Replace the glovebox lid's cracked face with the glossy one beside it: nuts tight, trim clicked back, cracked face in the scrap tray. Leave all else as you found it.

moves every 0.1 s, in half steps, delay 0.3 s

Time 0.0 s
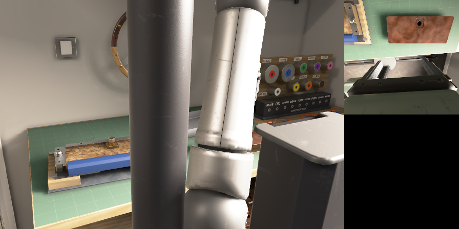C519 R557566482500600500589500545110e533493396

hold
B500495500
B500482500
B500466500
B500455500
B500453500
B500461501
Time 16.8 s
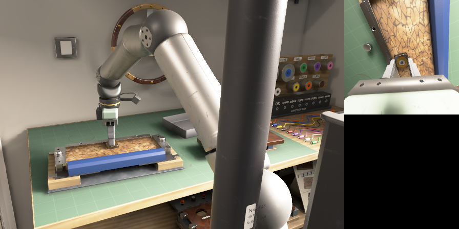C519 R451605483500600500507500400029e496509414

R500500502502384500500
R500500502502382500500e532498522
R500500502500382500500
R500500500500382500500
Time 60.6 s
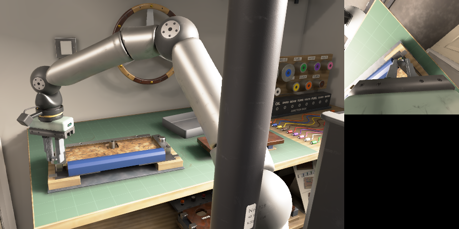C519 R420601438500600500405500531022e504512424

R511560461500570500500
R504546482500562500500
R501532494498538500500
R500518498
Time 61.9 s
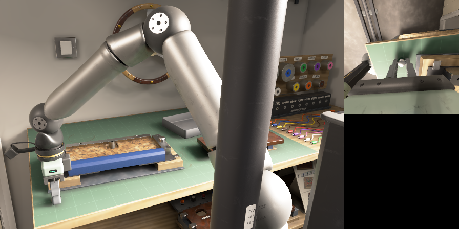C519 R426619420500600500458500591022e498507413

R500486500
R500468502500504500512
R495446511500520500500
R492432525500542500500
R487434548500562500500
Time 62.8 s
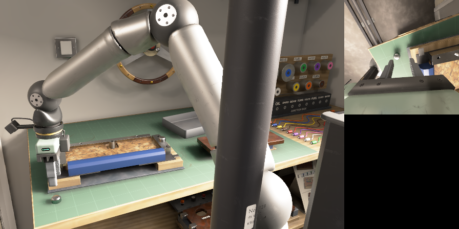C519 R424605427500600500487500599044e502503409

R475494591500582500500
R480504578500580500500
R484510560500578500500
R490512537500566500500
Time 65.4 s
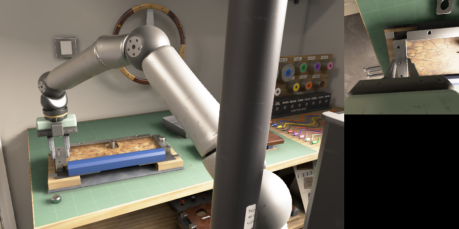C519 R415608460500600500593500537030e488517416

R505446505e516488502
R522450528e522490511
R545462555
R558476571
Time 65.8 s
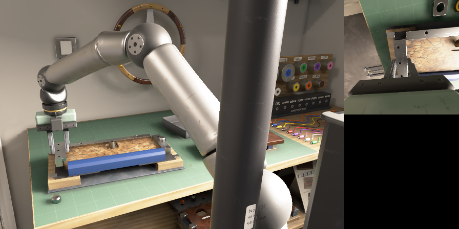C519 R415602460500600500593500537030e489515415

R564484578
R568492581
R568498581
R567502583
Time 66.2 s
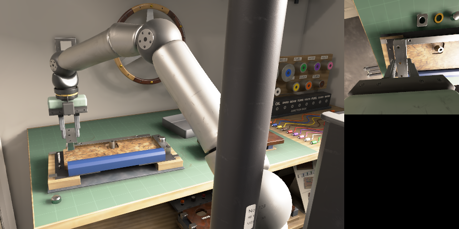C519 R424593470500600500593500537030e495514419

R569506583
R568508581
R568512581
R568518581
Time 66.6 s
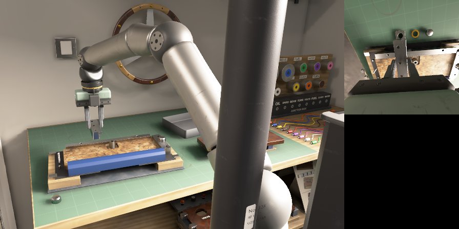C519 R439592489500600500593500537030e501515426

R568524581
R564530578
R563538576
R556550568
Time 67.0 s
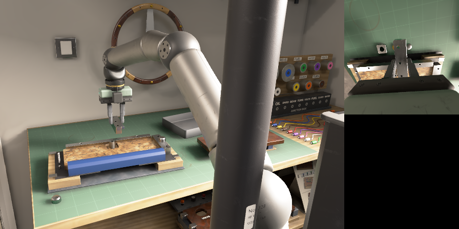C519 R454595507500600500593500537030e507522435

R548560558
R532558538
R516550520
R505532505
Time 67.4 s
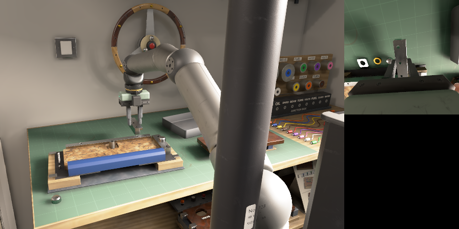C519 R467604523500600500593500537030e511533445

R502520500
R500508500
hold
hold
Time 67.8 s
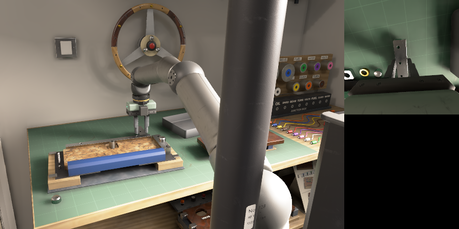C519 R472615529500600500593500537030e512541449

R498502500500500500514
hold
hold
hold
R502490500500502500500
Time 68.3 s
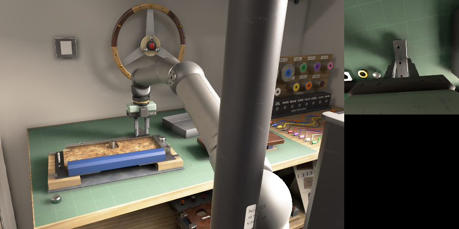C519 R472616529500600500593500537042e512541449

R502474498500508500500
R504456491500530500495
R511444480500566500500
R520442468500592500500
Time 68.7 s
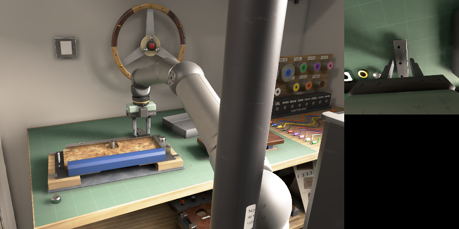C519 R472615529500600500593500536044e512541449

R527450455500602500500
R530462447500606500500e515422450
R536472442500608500500
R536478440498608502500
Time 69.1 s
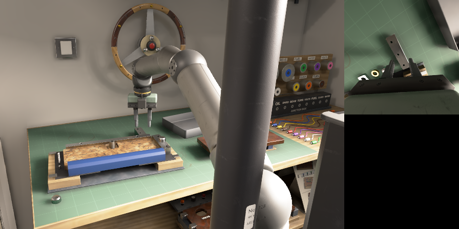C519 R475604525500600500600500492039e512530444

R536484439498606502500
R539490437500606500500
R537494437500608500500
R535500438498608500500
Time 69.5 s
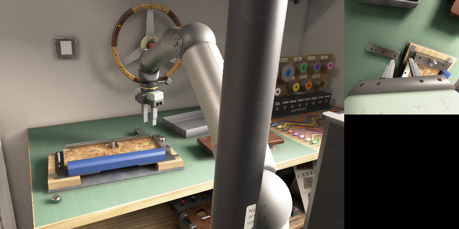C519 R482597512500600500562500422039e515514432

R535508444498606500500
R526512457500596500500
R516512473500580500500
R507512487498554500500
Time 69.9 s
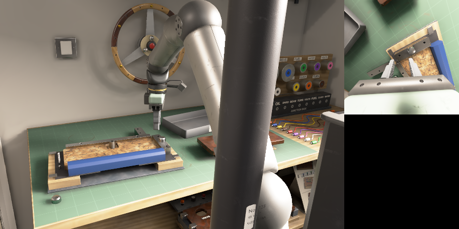C519 R490596498500600500485500401039e515503418

hold
R500500500500504498500
R500500500
R500500500500500500500
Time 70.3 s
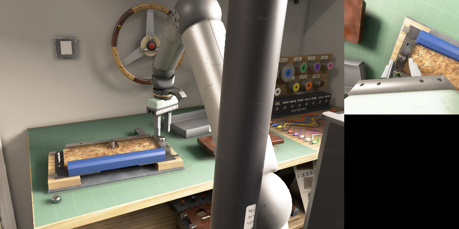C519 R494599492500600500432500427039e513500413

hold
hold
R500510498
R500520498
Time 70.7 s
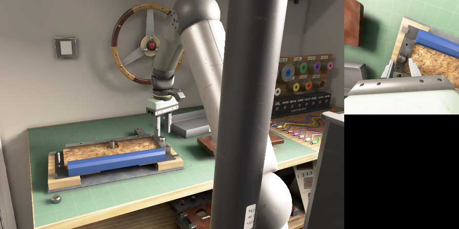C519 R495599491500600500430500429039e513500413

R500526498
R500524500
R500518500
R500510500500500500461
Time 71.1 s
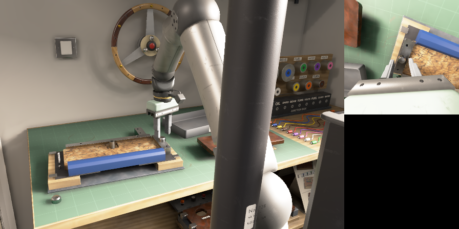C519 R495601491500600500430500429039e513500413

R500504500
R500502500
hold
R500502500500492500500
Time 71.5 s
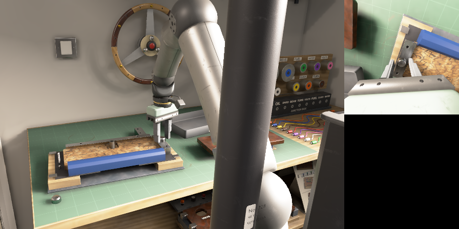C519 R495605491500600500430500429037e512501415

R500502500500450500500
R500502500500404500500
R500502500500384500500
R500502500500382500500
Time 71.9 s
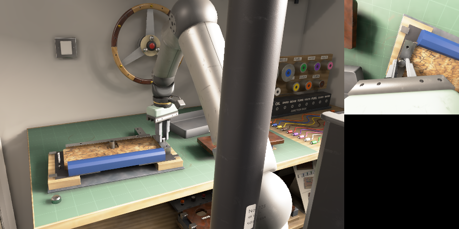C519 R495605491500600500432500427022e512501415

R500500500500382500500
R500500500500382500500e534498512
R500500500500382500500
R500500500500384500500
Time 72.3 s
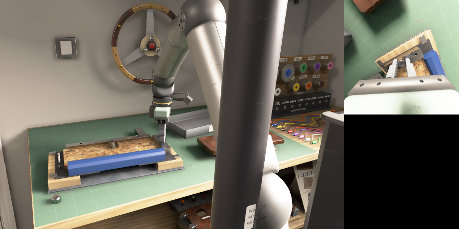C519 R495605491500600500504500400022e517501416

R500500500500384500500
R500500498500384500500
R500500498500382500500
R500500498500382500500
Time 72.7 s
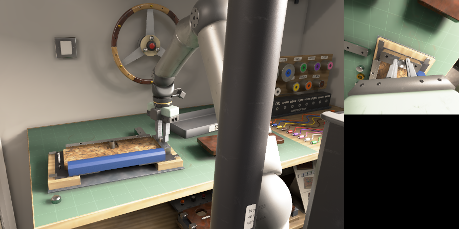C519 R495605491500600500581500441022e524501419

R500500498500384500500
R500500498500384500500
R500500498500382500500e533508516
R502500498500382498500
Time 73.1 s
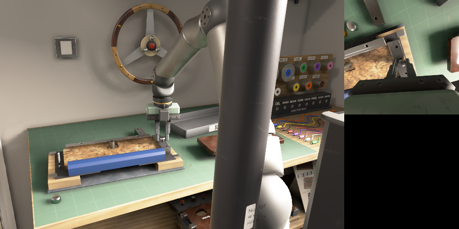C519 R494605491500600500596500527022e530501421

R502500498500384500500
R502500498500384500500
R502500500500384500500
R502500500500384500500
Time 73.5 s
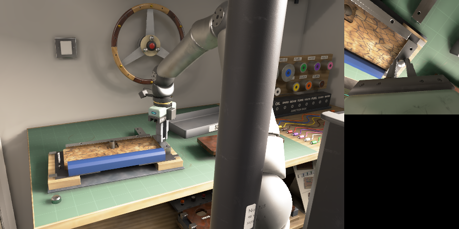C519 R494605491500600500539500592022e536502424

R502500500500382500500
R502500500500382500500e537518519
R502500500502384500500
R502500500502392500500
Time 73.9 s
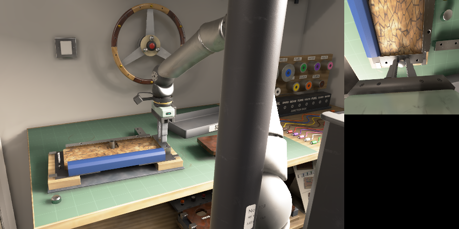C519 R494605491500600500453500588022e543505427

R502500500500432500500
hold
R500500500500498500500
hold
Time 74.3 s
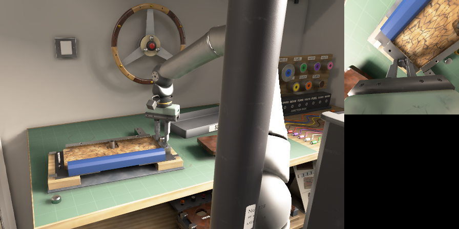C519 R494605491500600500402500521022e550508431

R500500500500502500510
hold
R500500500500512500500
R500500500500554500500
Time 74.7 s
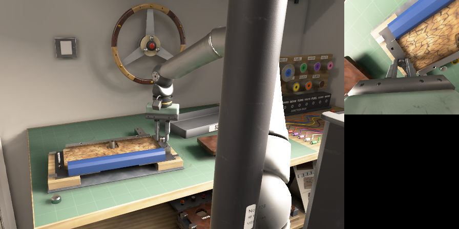C519 R494605491500600500401500511022e551509431

R500500500500596500500
R500500500500614500500
R500500500500616500500
R500500500500616500500e472488488
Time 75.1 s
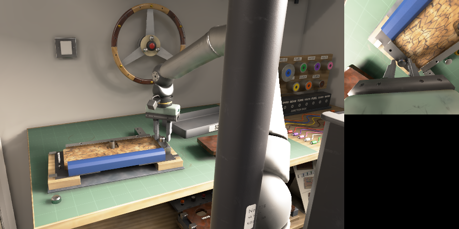C519 R495605491500600500408500538032e549508430

R500500500500616500500
R500500500500618500500
R498500500500618500500
R500500500498616500500
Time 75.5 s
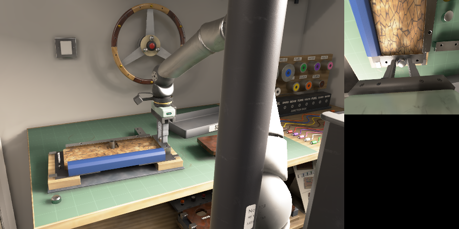C519 R495605491500600500472500596032e542504427

R502500500498616500500
R500500500500618500500
R500500500500618500500
R500500500500616500500
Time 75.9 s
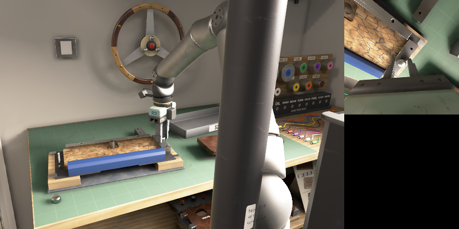C519 R495605491500600500557500582032e535502424

R500500500500616500500
R500500500500618500500e479498491
R500500500500616500500
R500500500500616500500
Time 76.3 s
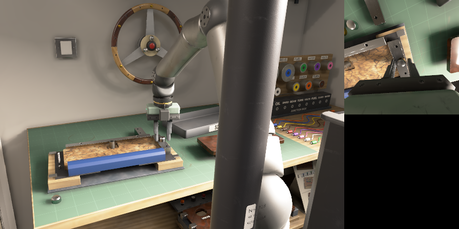C519 R495605491500600500600500506032e529501421

R498500500500618500500
R500500500500618500500
R500500500500616500500
R500500500500616500500
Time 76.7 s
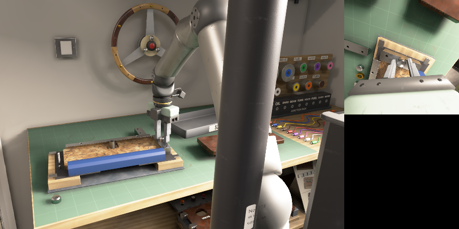C519 R494605491500600500567500426032e523501419

R500500500500608500468
R500500500500564500500
R500500500500512500500
R500500500500452500500
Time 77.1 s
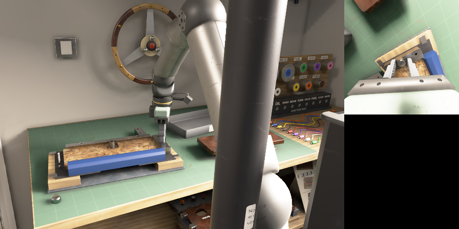C519 R495605491500600500484500401032e517501416

R500500500500404500500
R500500500500384500500
R500500500500384500500e534498514
R500500500500384500500
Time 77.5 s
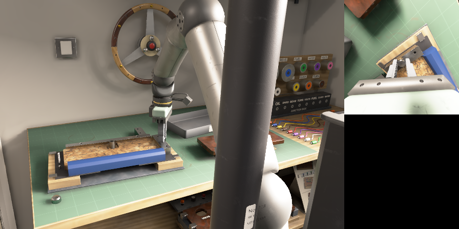C519 R494605491500600500492500400022e516501416

R500500500500382500500
R500500500500382500500
R500500500500384500500
R500500500500384500500
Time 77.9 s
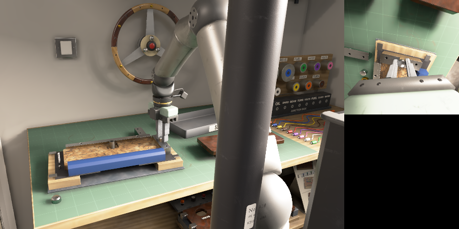C519 R494605491500600500573500432022e522500418

R500500500500382500500
R500500500500382500500
R500500500500382500500
R500500500500384500500
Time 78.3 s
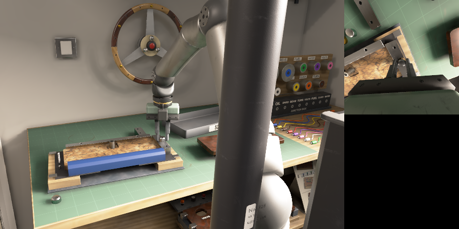C519 R494605491500600500599500515022e528501421

R500500500500384500500e534508514
R500500500500382500500
R500500500500382500500
R500500500500382500500
